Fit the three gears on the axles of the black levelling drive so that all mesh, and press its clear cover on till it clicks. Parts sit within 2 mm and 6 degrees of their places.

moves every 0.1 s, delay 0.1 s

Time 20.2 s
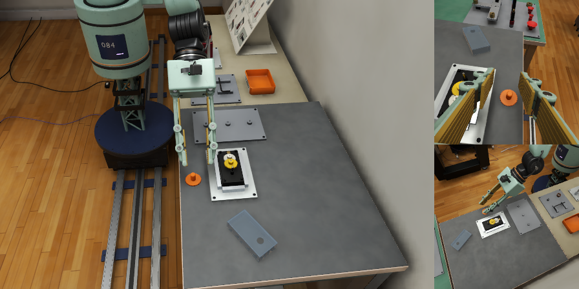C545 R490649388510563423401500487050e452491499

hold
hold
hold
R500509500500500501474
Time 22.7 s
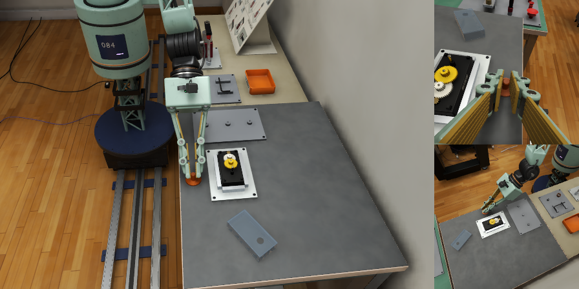C545 R488660387509564424401500488013e454499493

R510461498501498500500
R521459496501497500500
R532464494500496500500
R541478492499497500500
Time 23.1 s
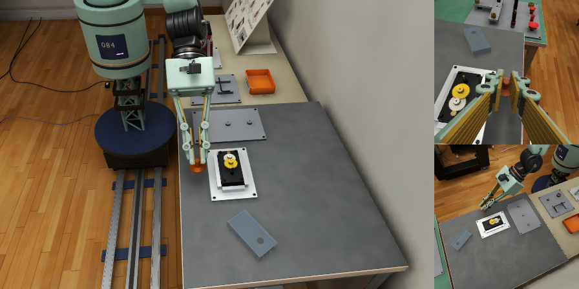C545 R493645387512565425401500485013e450488500

R545489492498497499500
R537500493498497500500
R525503495
R512502497
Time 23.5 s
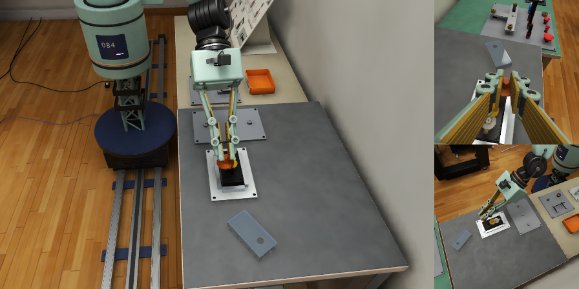C545 R511639384514565425402499481013e457490504

hold
R500499500
hold
R500502501
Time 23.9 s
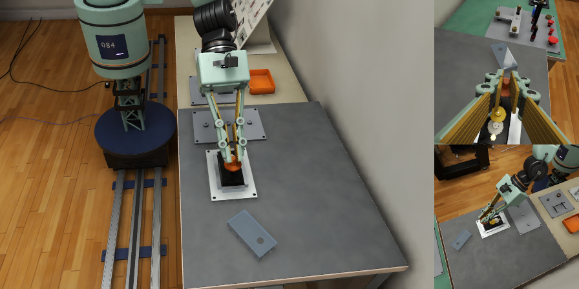C545 R514639383515564424402500480013e458491503

R500505505
R501509510
R501511510
R501511507
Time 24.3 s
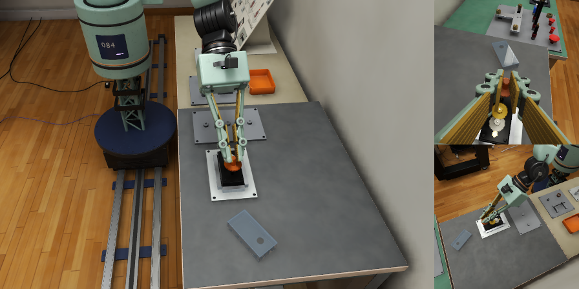C545 R514642385515564425402500480013e459492504

R500510503501500501500
R500510501
R500510500
R500510500
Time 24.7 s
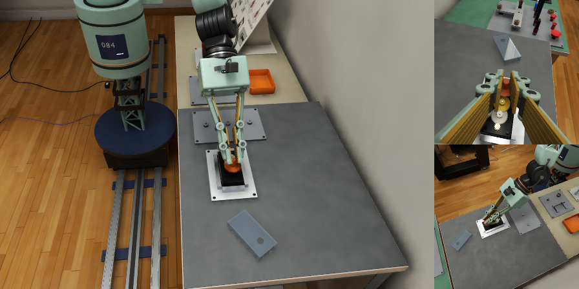C545 R514647387515564425402499480013e461495502

R500509500
R500507500
R500504500
hold
